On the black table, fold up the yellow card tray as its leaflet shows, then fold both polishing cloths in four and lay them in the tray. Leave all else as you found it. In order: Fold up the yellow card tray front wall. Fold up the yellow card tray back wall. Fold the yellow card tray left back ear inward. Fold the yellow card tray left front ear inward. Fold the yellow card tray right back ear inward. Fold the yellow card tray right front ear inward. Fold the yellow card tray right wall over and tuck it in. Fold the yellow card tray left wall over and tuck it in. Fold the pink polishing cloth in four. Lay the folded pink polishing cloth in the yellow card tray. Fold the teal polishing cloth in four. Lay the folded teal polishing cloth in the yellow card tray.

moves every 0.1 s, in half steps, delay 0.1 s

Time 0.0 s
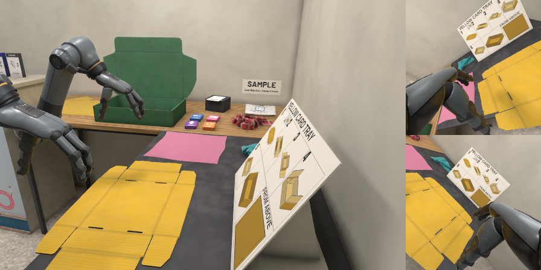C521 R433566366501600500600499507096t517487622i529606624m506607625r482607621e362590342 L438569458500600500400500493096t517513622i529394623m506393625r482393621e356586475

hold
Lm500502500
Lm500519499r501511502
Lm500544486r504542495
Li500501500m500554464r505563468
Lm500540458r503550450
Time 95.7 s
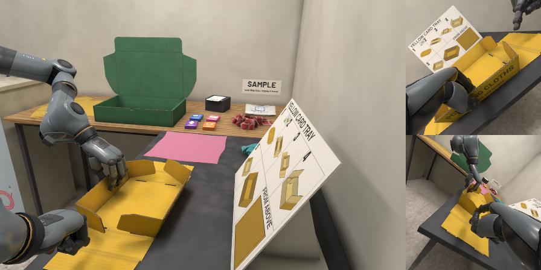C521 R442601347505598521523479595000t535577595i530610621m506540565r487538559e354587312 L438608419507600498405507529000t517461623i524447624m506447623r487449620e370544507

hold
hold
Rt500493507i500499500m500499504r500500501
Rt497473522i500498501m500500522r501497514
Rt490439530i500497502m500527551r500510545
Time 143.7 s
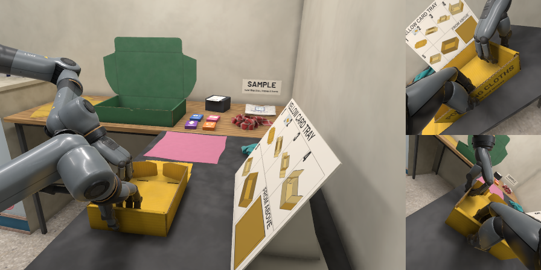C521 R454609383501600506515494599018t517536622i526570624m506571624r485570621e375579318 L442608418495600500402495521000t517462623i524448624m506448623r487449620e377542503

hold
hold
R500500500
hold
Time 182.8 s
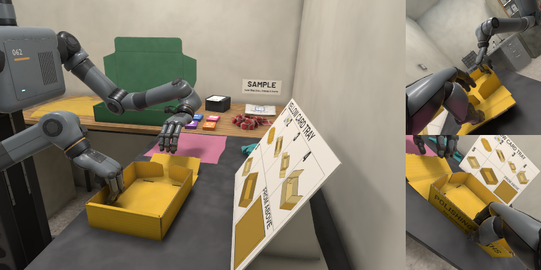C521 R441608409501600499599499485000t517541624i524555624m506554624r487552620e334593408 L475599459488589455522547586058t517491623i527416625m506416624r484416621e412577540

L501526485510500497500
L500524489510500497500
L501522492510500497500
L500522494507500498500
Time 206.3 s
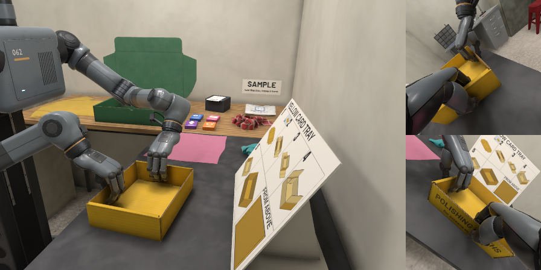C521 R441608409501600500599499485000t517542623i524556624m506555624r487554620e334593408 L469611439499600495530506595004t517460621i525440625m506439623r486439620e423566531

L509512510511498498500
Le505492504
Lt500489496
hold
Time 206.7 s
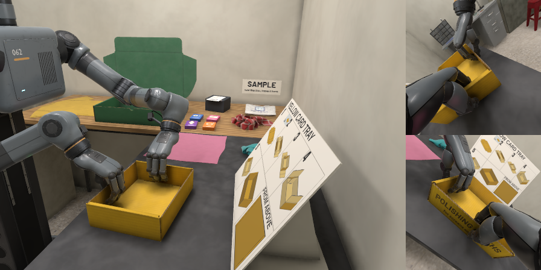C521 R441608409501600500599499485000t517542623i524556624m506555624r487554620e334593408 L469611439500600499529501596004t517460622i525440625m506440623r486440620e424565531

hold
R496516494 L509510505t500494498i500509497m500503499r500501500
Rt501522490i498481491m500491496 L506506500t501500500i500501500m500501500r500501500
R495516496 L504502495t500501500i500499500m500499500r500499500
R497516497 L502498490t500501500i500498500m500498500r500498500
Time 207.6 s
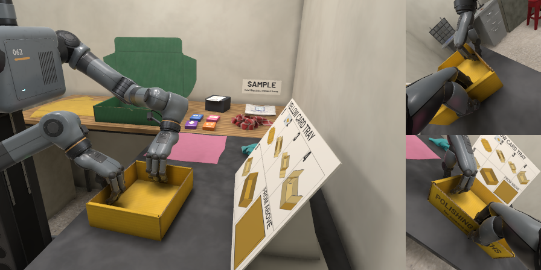C521 R441608409501600500599499485000t516542624i524556624m506554624r487554620e334593408 L469610437500600500530500596015t517468623i525436625m506436623r486436620e425564529

Lt500515500m500493501
Lt500508500
Lt500501500
hold
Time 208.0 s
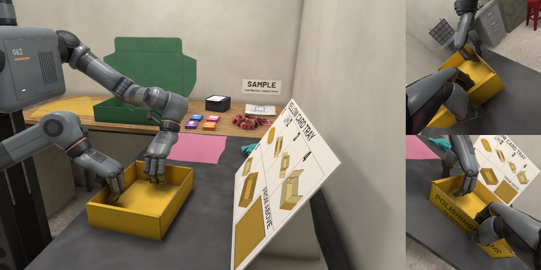C521 R441608409501600500599499485000t517542624i524556624m506554624r487554620e334593408 L468610436500600500530500595038t517481623i526427625m506427625r485427621e425564528

L503498499t500501501i500497500m500497500r500497500
L503486503492500504500t500508501i501491500m500491500r499492500
R496514499t501523490m500492497r500498499 L505474508483498506500t500510500i501490500m500489500r499490500
L507470511478498507500
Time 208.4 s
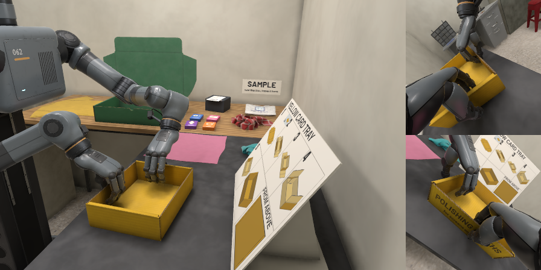C521 R441608409501600500599499485000t516542624i524556624m506554624r487553620e334593408 L469607437498600494529507595051t517487624i527419625m506419625r484419621e424565531

L508470512476500506500
L508470512476500506500
L508472512476500506500
L510476512478500509500
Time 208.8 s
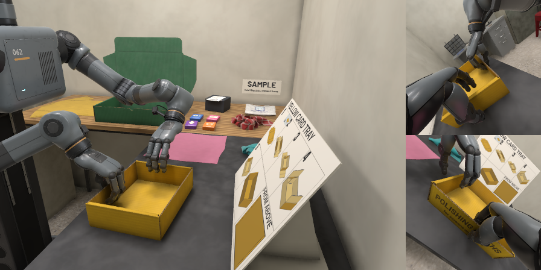C521 R441608409501600500599499485000t516542624i524556624m506554625r487553620e334593408 L470600439494597476528525593058t517490623i527417625m506416625r484416621e423567535

L510482514478500507500
L509490516483500506500
L508498518488500504500
L509504521490500503500
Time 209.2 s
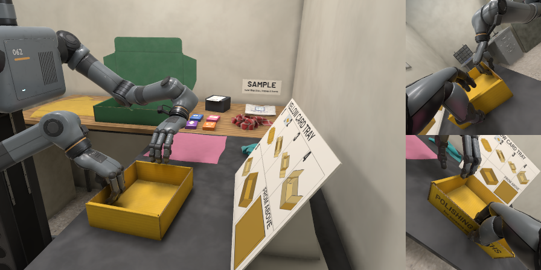C521 R441608409501600500599499485000t516542624i524556624m506554625r487553620e334593408 L472597442489593464527538589058t517491623i527417625m506416625r484416621e421569538

L507506520493502502500
L504512512
L501516503499500502500
L501518498
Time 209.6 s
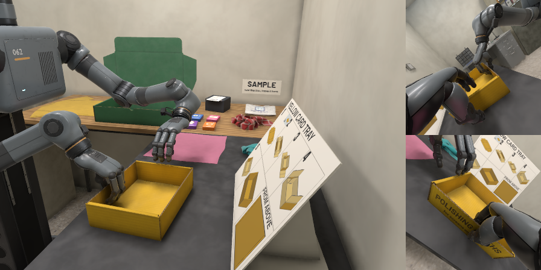C521 R441608409501600500599499485000t516542624i524556624m506554625r487553620e334593408 L473599445488591461527541587058t517491623i527417625m506416625r484416621e420570539

L501518498
L501514498
L503512499
hold
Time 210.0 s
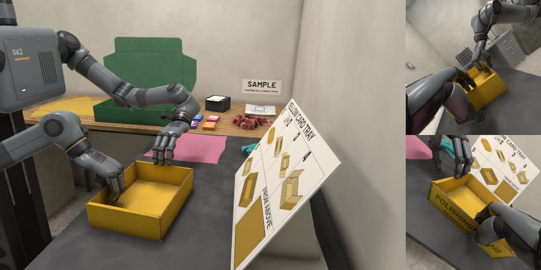C521 R441608409501600500599499485000t516542623i524556624m506554625r487553620e334593408 L473602445488591460527541587059t517491623i527416625m506415625r484416621e419570539

hold
L501506498m500501500
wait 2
L501508498
L500510500m500502500
L500512500i500502500
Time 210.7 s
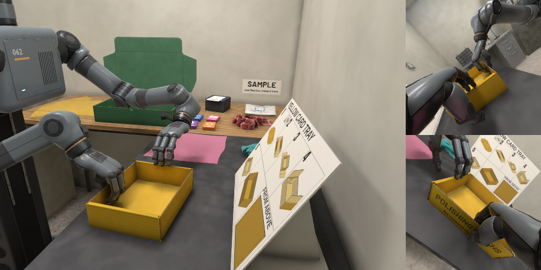C521 R441608409501600500599499485000t516542623i524556624m506554625r487553620e334593408 L473602445488591460527542587059t517491623i527415625m506415624r484416621e419571538

L502514501
hold
L501512503i500504500
Rt503523490m500492496
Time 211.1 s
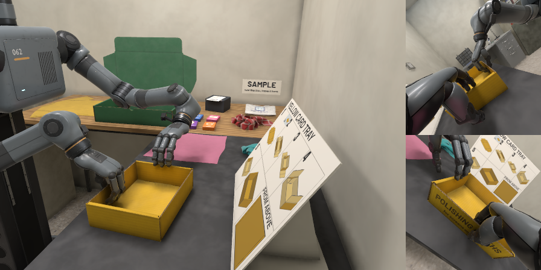C521 R441608409501600500599499485000t517542624i524556624m506554624r487553620e334593408 L472603445488591459527542587060t517491623i527414624m506414624r484416621e419571538

Lm500504500
Li499505500
Li499506500
Rt502517493i499486494m500494497 L503506503m500505500
R496512499t500506498i500495498m500498499r500499500 L502484505
R496508499t500499500i500501500m500501500r500501500 L501460509504498500500i499506500
R496504499t500499500i500501500m500501500r500502500 L503456516504490500500
R496498499t500499500i500502500m500502500r500503500 L503466520504484500500i500498500m500498500
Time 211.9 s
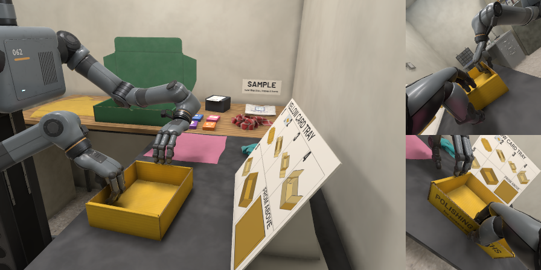C521 R441608409500600500599500485000t517540624i524557624m506556625r487554620e334593408 L473597446489591461526541588055t517491623i527420624m506419624r484416621e419570542

R498492499500500500500t500498500i500502500m500502500r500503500 L506476530506478500500i500497500
R500486500t500493500i501505500m500505500r499506500 L513478539506474500500i500497500
R500462500t500487499i501511500m500510500r499511501 L520480550506474500500i500498500m500499500
R501436498t500484500i501515500m500515500r499511501 L524484556506474500500m500499500
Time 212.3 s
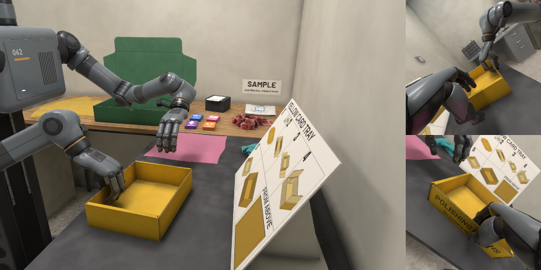C521 R441606409500600500599500485009t517535624i525562624m506560624r486559620e336593407 L475592453495593464510537593058t517491623i527417624m506417624r484416621e416571550

R503430499t500487500r499510501 L527486564506474500500
R503438503t500493500i500505500r499508500 L530488567506474500500e487494546
R510448512i500500501 L532490568506474500500e488492544
R521456525i500499500 L532492568506474500500
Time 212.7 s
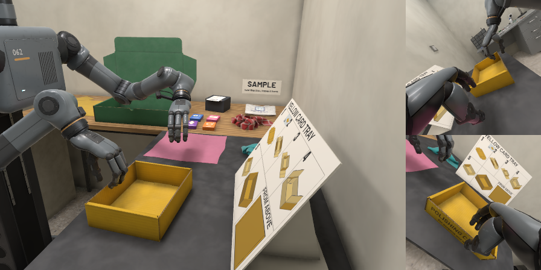C521 R441592409500600500599500485036t517521624i526574624m506573624r485572621e345594406 L482589467502595468491532594058t517491623i527416624m506416624r484416621e413570560

R538462542 L531494565506472500500
R549468557500502500500 L531496561506472500500
R555474563 L528500556506474502500
R556482566 L528500551507474503500
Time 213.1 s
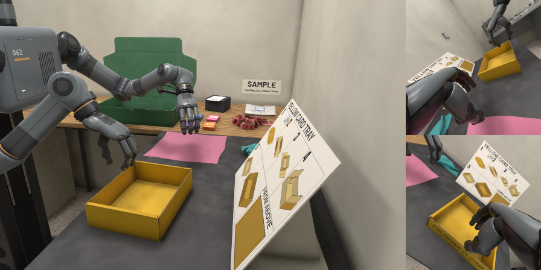C521 R449584419500600500599500484036t517521623i526573624m506573625r485574621e360593408 L489588481508596473472528592058t517491623i527416624m506416624r484416621e410570566

R553490563e563482498 L527502548507474505500
R548498559e555480491 L525502546507474505500
R548504554500502500500e548484503 L524502543507474505500
R549504557e549480506 L525504541507474505500
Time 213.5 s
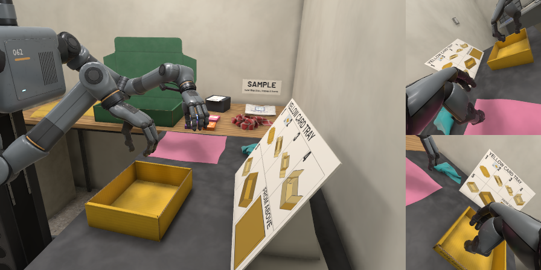C521 R461582432499600500599501484036t517521623i526573624m506573625r485574621e373589409 L495588492509597479454522586058t517491623i527416624m506416624r484416621e408569570

R550504559e551476500 L526506544507474505500
R550506559e549478506 L526506544507474505500
R548506559e550474504 L527506542507474505500
R549506557501502498500e548472508 L525506541507476505500
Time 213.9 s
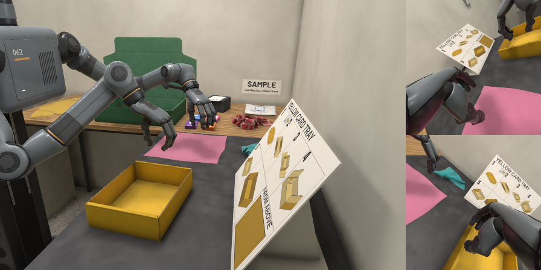C521 R472584445499600500599501483036t517521623i526573624m506573625r485574621e385583410 L500589501509599486437516576058t517491623i527416624m506416624r484416621e408568571

R549508552e545470511 L526506540507476505500
R549510552e547468507 L526508540507476505500
R548510548e545464504 L526508538507476505500
R548510542e544462504 L526508538507476505500
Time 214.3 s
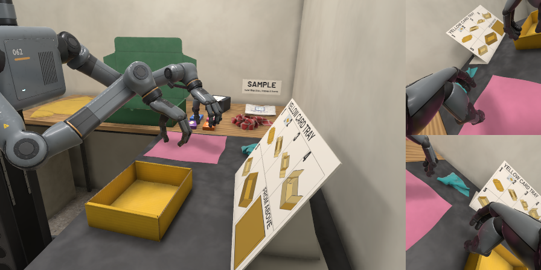C521 R482585457499600500598501482036t517521623i526573624m506573625r485574621e395576412 L506591510507599492424510564058t517491623i527416624m506416624r484416621e409567571

R545510538501500498500e541462505 L525508537505478504500
R545512534e539462504 L525510537505478504500
R544516531501502498500e534466513 L527512536505478504500
R543522529e530468516 L528514534505478504500
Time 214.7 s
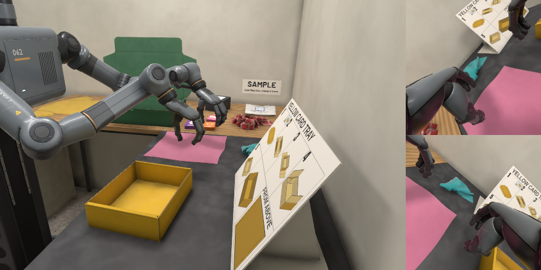C521 R493588465500600500598500482036t517521623i526573624m506573625r485574621e404568414 L511593518504600497414505551058t517491623i527416624m506416624r484416621e411566570

R541528526502500501500e529468515 L526518533503480503500
R540530524502500501500e527466514 L524522533501480503500
R537532520e523468517 L524524533501482503500
R535534520501502498500e518476526 L525526531501482503500
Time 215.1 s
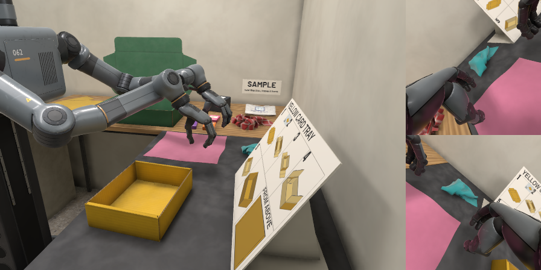C521 R500593470499600500598501481036t517521623i526573624m506573625r485574621e409562417 L516596525502600499408502539058t517491623i527416624m506416624r484416621e412566569

R534536517 L524526528503482503500
R532536516 L524528528503482503500
R531534514502500501500 L522526526501484503500
R527530512 L519522522501486503500
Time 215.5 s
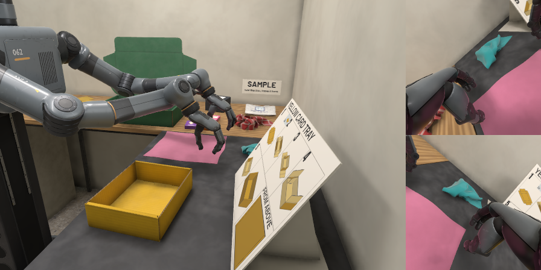C521 R509602474499600500598501480036t517521623i526573624m506573625r485574621e413557426 L522603532499600500403499525058t517491623i527416624m506416624r484416621e415565565

R514520508 L512512513
hold
L498498499
L498498499
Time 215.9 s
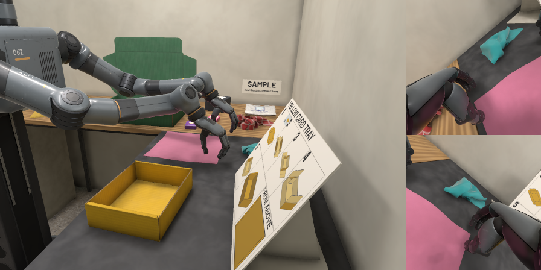C521 R512605476498600501598502480036t517521623i526573624m506573625r485574621e413556429 L524605534498600500402498520058t517491623i527416624m506416624r484416621e416565564

hold
hold
hold
R501500498 L500498500
hold
